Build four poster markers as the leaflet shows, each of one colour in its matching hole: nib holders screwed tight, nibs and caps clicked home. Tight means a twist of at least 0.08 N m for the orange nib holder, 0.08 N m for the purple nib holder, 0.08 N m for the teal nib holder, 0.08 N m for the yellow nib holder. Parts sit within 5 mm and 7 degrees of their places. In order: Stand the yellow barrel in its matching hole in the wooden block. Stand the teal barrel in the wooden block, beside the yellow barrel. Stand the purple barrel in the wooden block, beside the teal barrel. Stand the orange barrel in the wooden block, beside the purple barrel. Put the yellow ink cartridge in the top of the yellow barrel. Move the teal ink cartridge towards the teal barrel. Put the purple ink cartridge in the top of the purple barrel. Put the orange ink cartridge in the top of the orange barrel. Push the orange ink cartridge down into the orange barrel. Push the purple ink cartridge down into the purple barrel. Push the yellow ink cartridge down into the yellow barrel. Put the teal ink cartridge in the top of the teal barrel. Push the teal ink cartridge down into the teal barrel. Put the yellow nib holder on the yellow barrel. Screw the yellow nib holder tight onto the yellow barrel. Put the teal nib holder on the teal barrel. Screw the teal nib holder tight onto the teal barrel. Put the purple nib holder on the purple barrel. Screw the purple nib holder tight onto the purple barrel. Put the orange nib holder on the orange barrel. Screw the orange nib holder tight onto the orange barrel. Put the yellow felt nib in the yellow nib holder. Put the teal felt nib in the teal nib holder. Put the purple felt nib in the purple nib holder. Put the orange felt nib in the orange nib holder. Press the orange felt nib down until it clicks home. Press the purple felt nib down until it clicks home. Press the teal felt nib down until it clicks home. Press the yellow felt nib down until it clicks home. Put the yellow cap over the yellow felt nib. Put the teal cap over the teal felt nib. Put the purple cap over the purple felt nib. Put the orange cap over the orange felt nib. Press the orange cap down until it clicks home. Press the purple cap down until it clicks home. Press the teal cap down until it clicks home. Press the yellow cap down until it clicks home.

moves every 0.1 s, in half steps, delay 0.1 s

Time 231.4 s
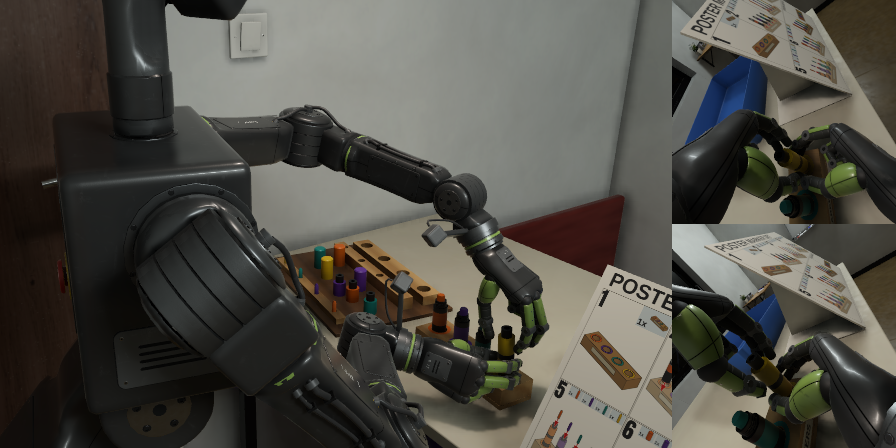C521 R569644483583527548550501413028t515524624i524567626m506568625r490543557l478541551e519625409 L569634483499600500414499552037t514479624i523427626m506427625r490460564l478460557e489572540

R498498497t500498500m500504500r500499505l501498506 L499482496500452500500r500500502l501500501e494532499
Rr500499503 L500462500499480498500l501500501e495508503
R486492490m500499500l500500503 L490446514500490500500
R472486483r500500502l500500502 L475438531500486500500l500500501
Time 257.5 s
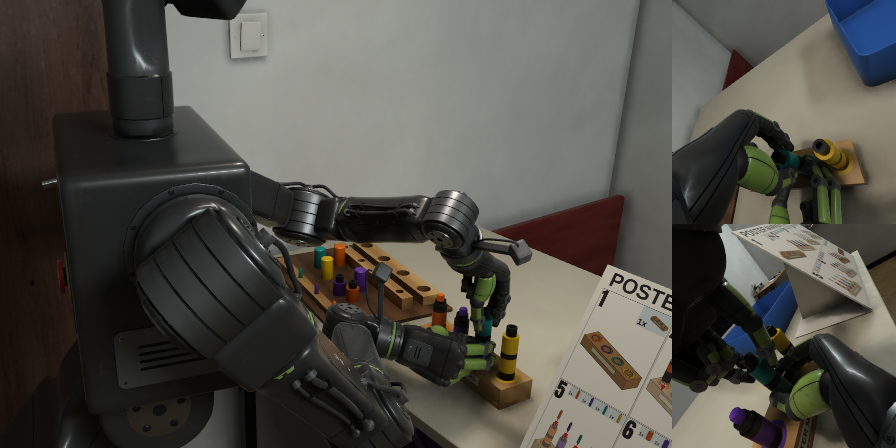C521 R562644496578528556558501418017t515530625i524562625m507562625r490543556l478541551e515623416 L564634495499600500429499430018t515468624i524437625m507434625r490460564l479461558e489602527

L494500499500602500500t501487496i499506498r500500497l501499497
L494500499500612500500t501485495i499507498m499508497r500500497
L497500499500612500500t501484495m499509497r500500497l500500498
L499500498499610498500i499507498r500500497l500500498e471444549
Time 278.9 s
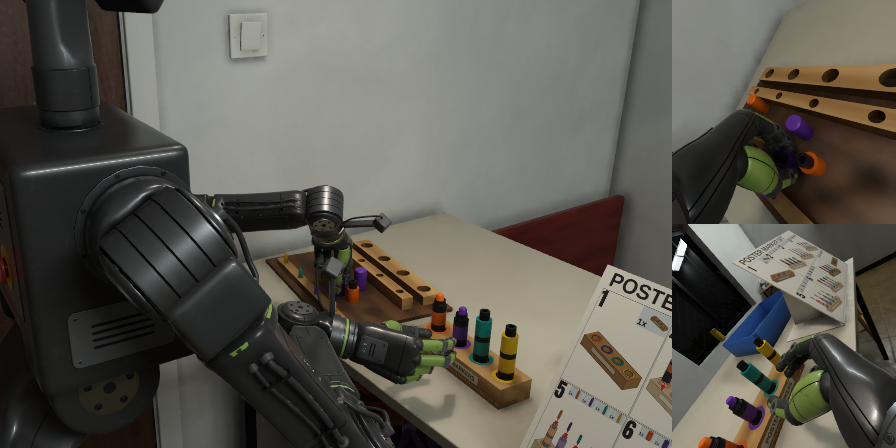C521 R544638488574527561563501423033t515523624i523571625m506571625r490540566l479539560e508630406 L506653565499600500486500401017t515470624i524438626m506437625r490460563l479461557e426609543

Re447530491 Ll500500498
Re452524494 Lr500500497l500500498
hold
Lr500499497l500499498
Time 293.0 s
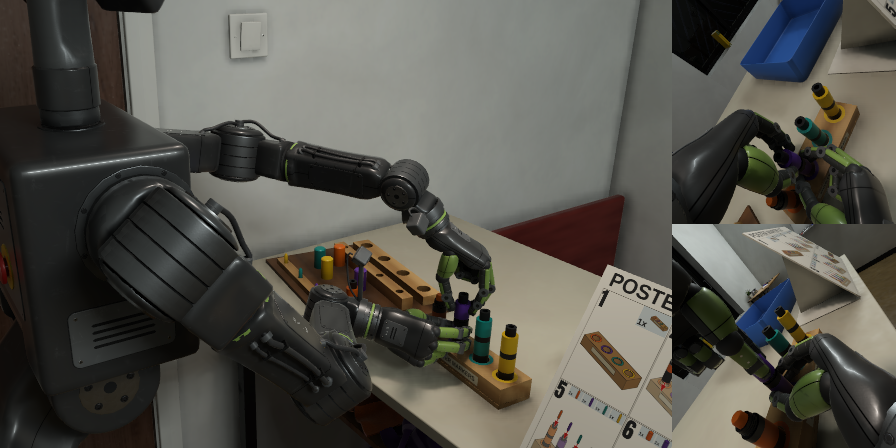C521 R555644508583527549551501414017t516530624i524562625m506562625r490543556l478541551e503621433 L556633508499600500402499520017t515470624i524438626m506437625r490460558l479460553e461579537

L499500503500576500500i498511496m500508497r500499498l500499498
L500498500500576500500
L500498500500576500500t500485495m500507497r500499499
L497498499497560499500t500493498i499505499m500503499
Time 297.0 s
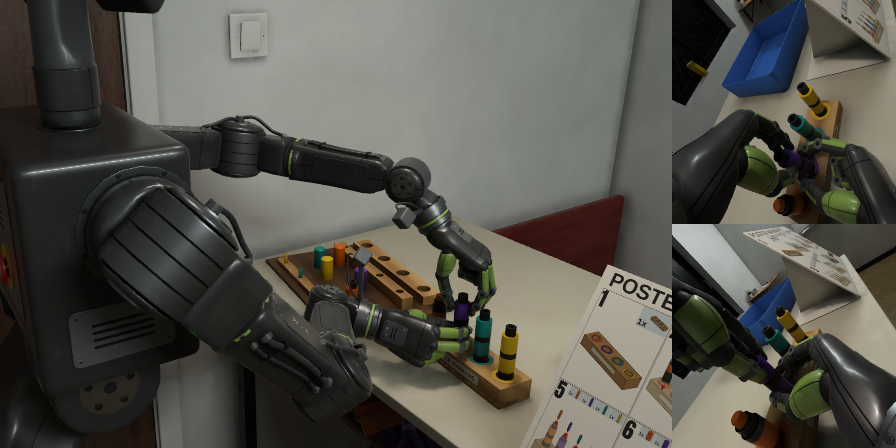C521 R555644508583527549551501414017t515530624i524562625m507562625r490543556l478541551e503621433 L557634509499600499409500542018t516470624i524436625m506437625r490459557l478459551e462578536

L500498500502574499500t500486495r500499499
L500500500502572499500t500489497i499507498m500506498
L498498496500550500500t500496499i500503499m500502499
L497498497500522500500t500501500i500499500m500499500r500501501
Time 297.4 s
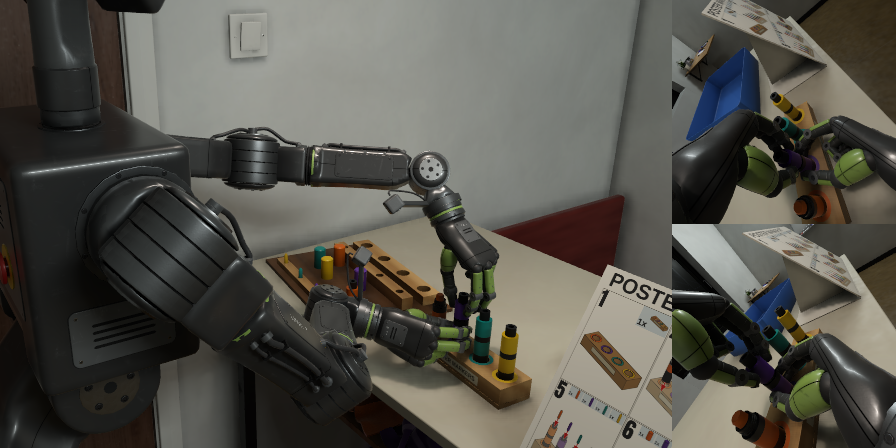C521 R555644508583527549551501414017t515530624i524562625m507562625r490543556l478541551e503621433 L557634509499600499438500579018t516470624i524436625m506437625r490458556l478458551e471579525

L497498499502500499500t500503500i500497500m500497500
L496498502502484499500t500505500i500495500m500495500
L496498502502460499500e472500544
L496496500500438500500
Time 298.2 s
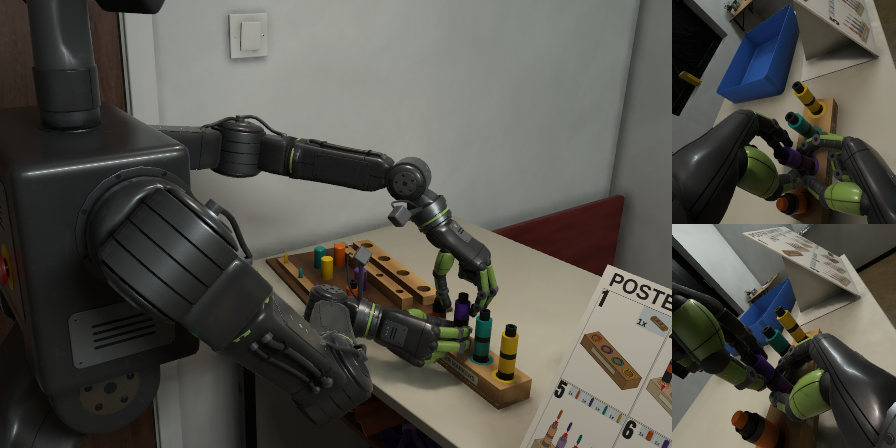C521 R555644508583527549551501414017t515530624i524562625m507562625r490543556l478541551e503621433 L556634509500600500403500526030t516475624i524430625m506430625r490459560l478460554e461575538

L500498494498424501500t499501500r500500504l501501504
Rt505530488 L500500496500420500500m501500500r500500504l501501504
L501496497502412499500
L500496496500402500500r500500502l500500502
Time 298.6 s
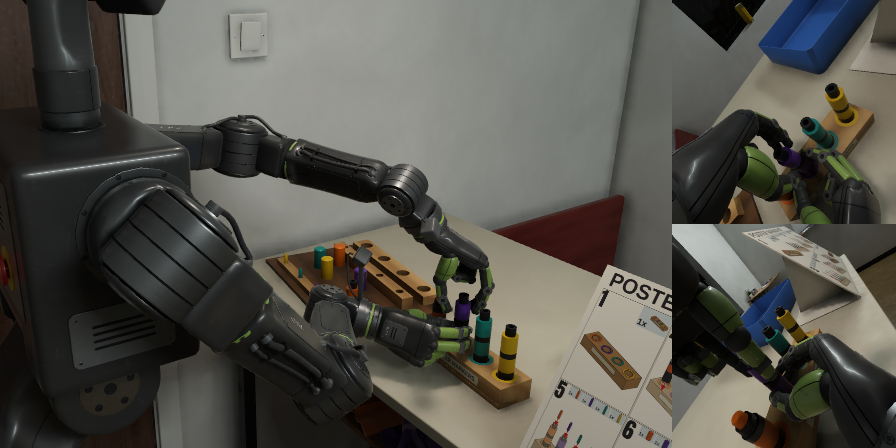C521 R555644508583527549551501414017t516530624i524562625m507562625r490543556l478541551e503621433 L556634508499600500405499468031t515476624i524430625m506430625r490459565l479461558e464576535

L500498494500396500500
L500498496500394500500
L501498497500398500500t500496500i500505500m500505500e557500406
L501498497501404502500
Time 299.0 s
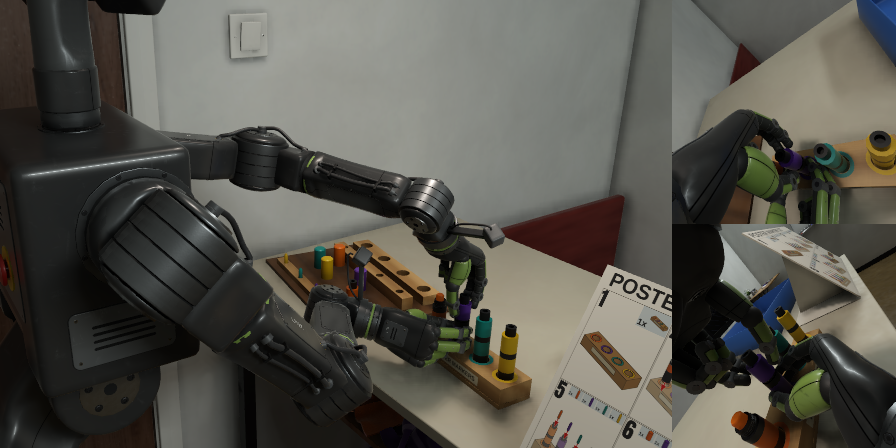C521 R555644508583527549551501414017t516530624i524562625m507562625r490543556l478541551e503621433 L557634508500600499454500411029t515476624i524431625m507431625r490459566l479461559e475577519

L499498498501418502500i500505500m500505500
L496500495501452502500t500496500i500506500m500505500
L495500498500482500500i500505500m500505500
Lt500501500i499501500m500505500
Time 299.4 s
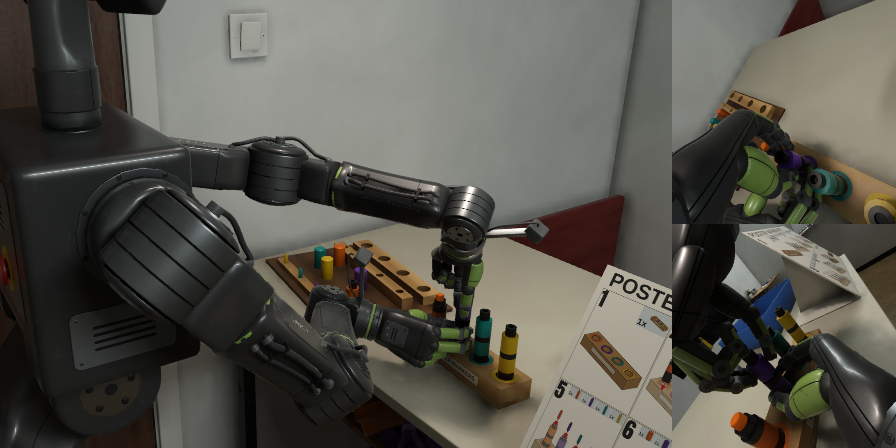C521 R555645508583527549551501414017t517530624i524562625m507562625r490543556l478541551e503621433 L557633508500600500491500400020t515472624i525437626m507437626r490459566l479461559e481577505

Lt501496499i499503499m500502499
Rt502530487 L497498499t501489497i499505498m499504497r500500498l500500498
Lt502485496i499507498m499505497r500500497l501500497
L499498498500524500500t501488497i499506498
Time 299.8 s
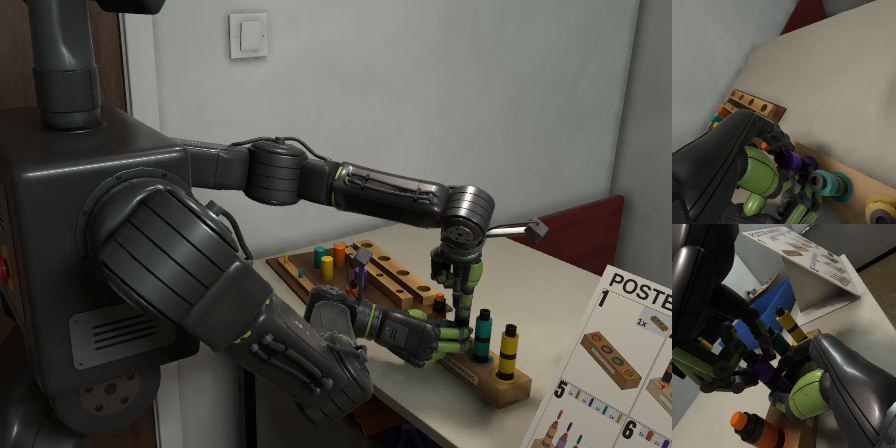C521 R555644508583527549551501414017t516530624i524562625m507562625r490543556l478541551e503621433 L557633508500600500491500400018t515471624i524438625m506438625r490459564l479461558e481577505

L498498501500560500500t501488497i499507498r500500497l501499497
L497500503500584500500r500500497e457500597
L497500503500598500500t501486497i499508498m500506498l500500498
L496498502500604500500t501485496m500507498r500500497l500500498
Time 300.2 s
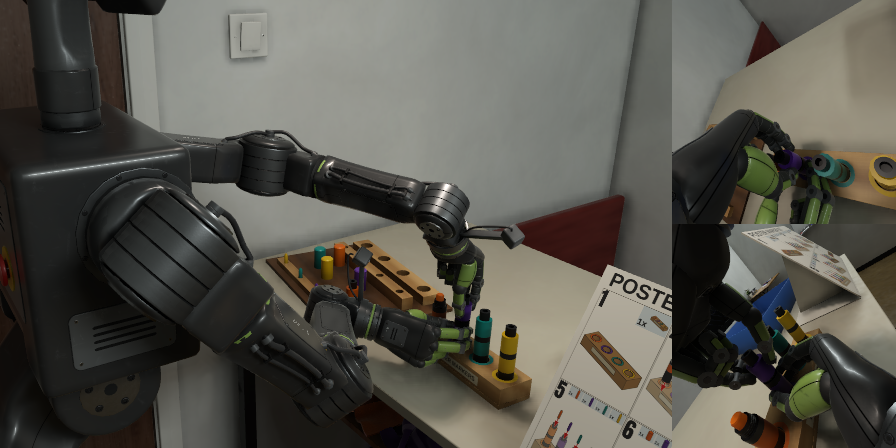C521 R555645508583527549551501414017t516530624i524563625m507562625r490543556l478541551e503621433 L557634508500600500440500420018t515471624i524438625m506439625r490459561l479460555e473577522

L497498499500608500500t501484495i498509497m500507497l500500498e444494579
L498500501498604501500r500499497l500499498
L500500500497592499500l500499498e468496539
L500498500499584498500
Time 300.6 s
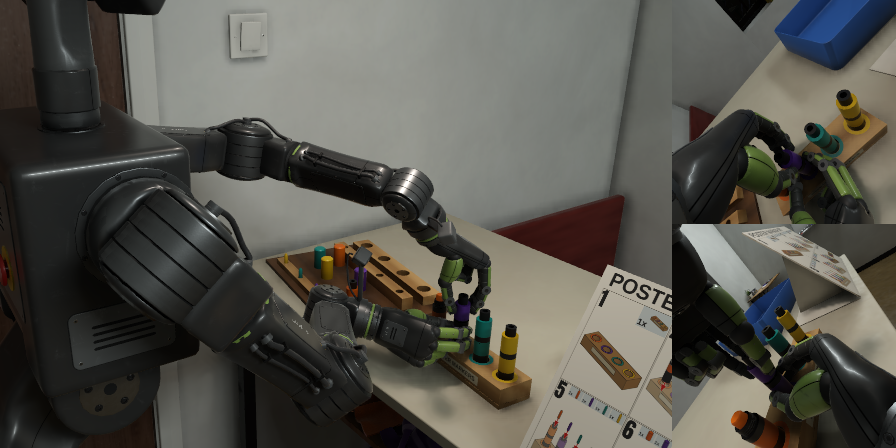C521 R555644508583527549551501414017t516530624i524562625m507562625r490543556l478541551e503621433 L557634508499600499402499483017t515470624i524438625m506439625r490459558l479459552e463576535

L500498500499578498500r499499499l500499499
L500498500499574498500
L500498500500572500500
L500498500500572500500r500499499
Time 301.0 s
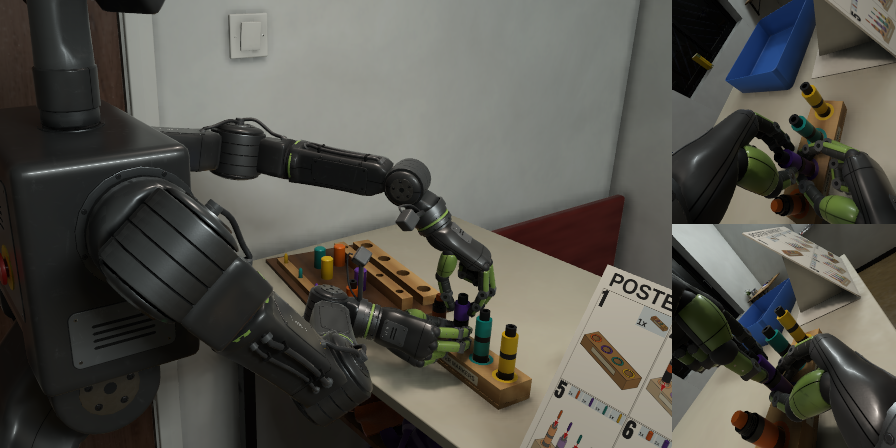C521 R555644508583527549551501414017t516530624i524562625m507562625r490543556l478541551e503621433 L557634508499600499407499538017t515470624i524438626m506439625r490458557l478458551e462578536

L500498500500572500500
L500498500502572499500
L499498498501560497500t500491498i499505499m500504499
L498498496499536498500t500499500i500501500m500501500
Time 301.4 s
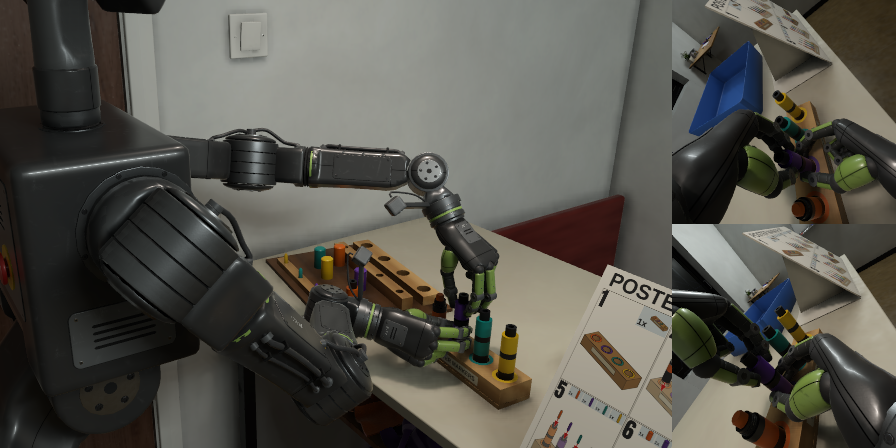C521 R555644508583527549551501414017t515530624i524562625m507562625r490543556l478541551e503621433 L557634509499600499436500577017t515470624i524437626m506438625r490457556l478458551e470580526

L497498499500510500500t500502500i500498500m500498500
L496496500502492499500t500504500i500496500m500496500
L496496502502472499500t500506500i500493500m500493500r500501502l500501501e476502536
L496498502502448499500t500505500i499494499m500493499r500502504l501502503
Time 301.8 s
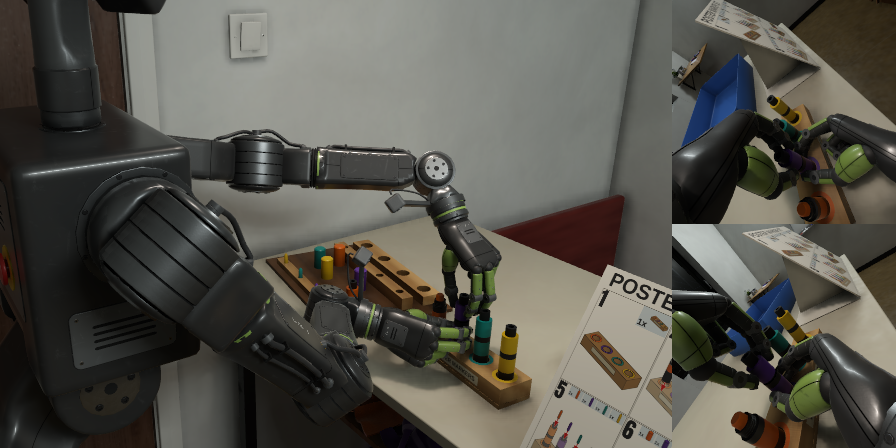C521 R555644508583527549551501414017t516530624i524562625m507562625r490543556l478541551e503621433 L557634509499600500433500574026t515474624i524433626m506434626r490458556l478458551e469580527

L496498500500432500500t500502500i499497499m500496499r500501503l501502506
L496496495499428498500m500499500r500501506
L496496495499430498500
L496498495498430501500i500501500r500501504l500500502e490494513
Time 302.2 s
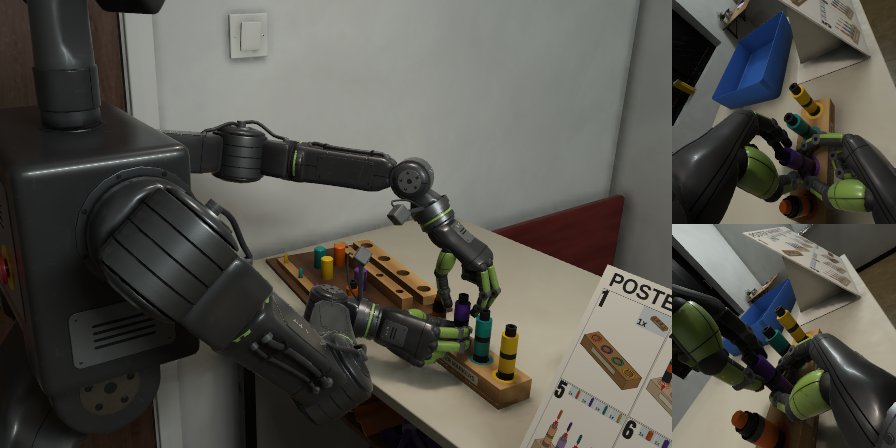C521 R555644508583527549551501414017t516530624i524562625m507562625r490543556l478541551e503621433 L556634509500600500405500533032t515476624i523430625m506430625r490460563l479461557e462577537

L498498494498426501500r500500502l500500502e501508497
L498498496500420500500r500500502
L500496496500416500500
L500498496500408500500
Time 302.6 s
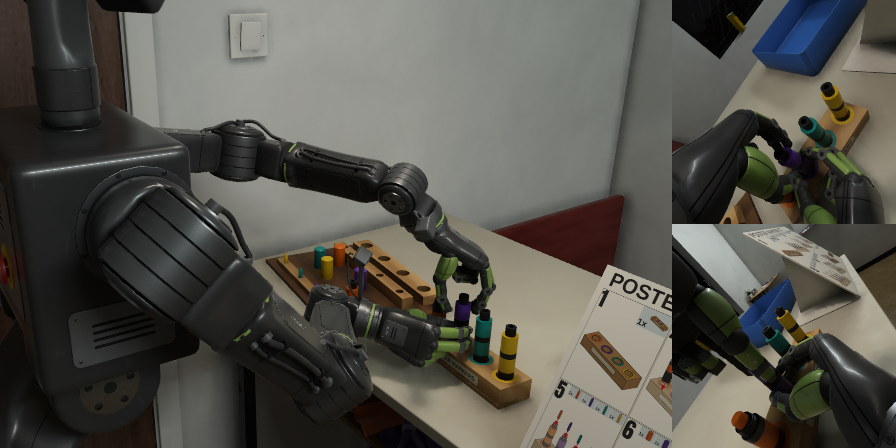C521 R555644508583527549551501414017t516530624i524562625m507562625r490543556l478541551e503621433 L556634508499600499403499476031t515476624i523431625m506430625r490460565l479461559e463578535

L500498494500400500500e547498444
L500498496500394500500
L501496497500394500500t500496500i500503500m500505500
L500498496501400502500
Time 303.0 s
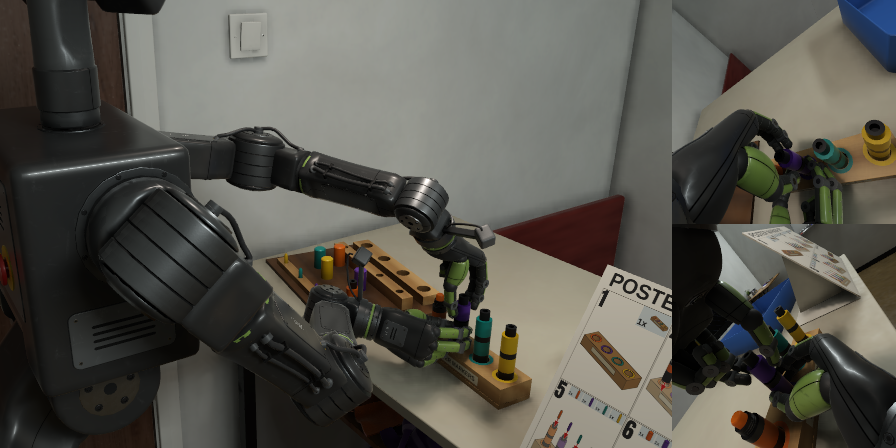C521 R555644508583527549551501414017t516530624i524562625m507562625r490543556l478541551e503621433 L557634508501600499446500416030t515476624i523431625m506431625r490460566l479461559e473579521

L499500498501408502500i500504500m500505500
L497500497501434502500t500497501i500504501m500505500
L495498498501468502500t500497500m500505500
L496498500t500499500i500505500m500501500
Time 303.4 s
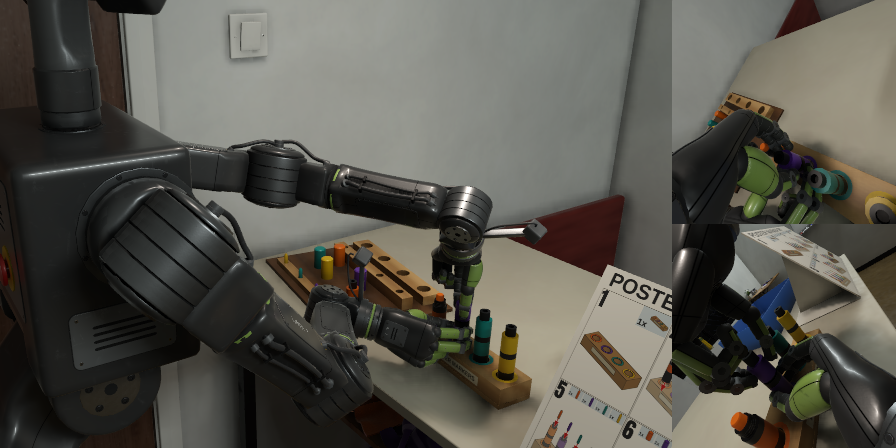C521 R555644508583527549551501414017t516530624i524562625m507562625r490543556l478541551e503621433 L557633508500600500491500400021t515472625i523435626m506437626r490460566l479461559e481578504

Lt500501499i500507499
Lt500495499i500503499m500503499
Lt501487497i499504498m500506497r500500498l500500498
Lm500506498r500500497
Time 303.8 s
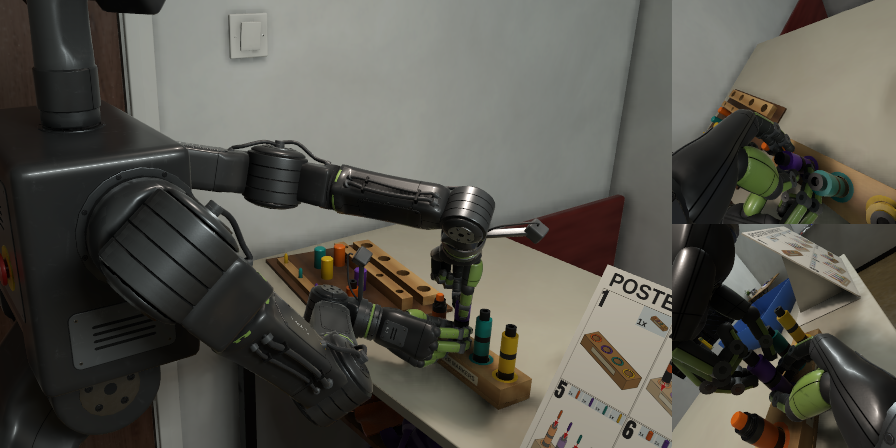C521 R555644508583527549551501414017t516530624i524562625m507562625r490543556l478541551e503621433 L557634508500600500491500400019t515472624i524437626m506438625r490460565l479461559e481578504

L498498494t501490498l501500497
Lt501489497i499506498r500500497
Lt501488497m500506498r500500497l501499498
L497498499i499507499l500499498
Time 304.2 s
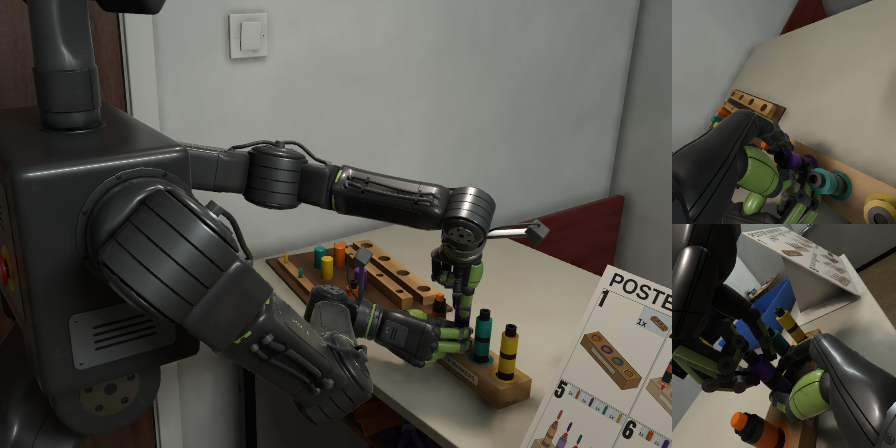C521 R555644508583527549551501414017t516530624i524563625m507562625r490543556l478541551e503621433 L557634507500600500491500400018t516471624i523437625m506438625r490460561l479460555e481578504

Lm500507497r500500497l500500498
L497498499500508500500i499507498l500500498
L498500501500540500500e482500552
L498500501500574500500r500499498l500499498
L494500502497592499500t500487497
